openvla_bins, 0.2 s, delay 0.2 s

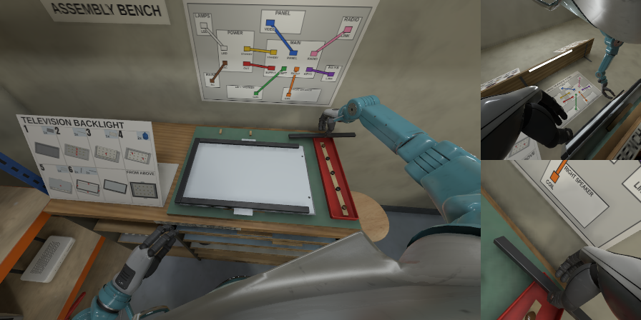R 360 -125 785, 0 62 79, -6 -78 62, 30, tips 15 25 124, 21 69 125, 4 70 126. L -179 204 477, 43 -28 86, -25 88 41, 18, tips 15 -31 124, 21 -64 125, 4 -63 125. Base. Head -20 52. Camera 613, 0 -62 -79

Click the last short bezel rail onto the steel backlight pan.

128 130 130 128 128 128 78 128 128 128 128 128 128 128 128 128 128 128 128 128 128 128 46 128 128 128 128 128 128 128 128 128 128 128 128 128 128
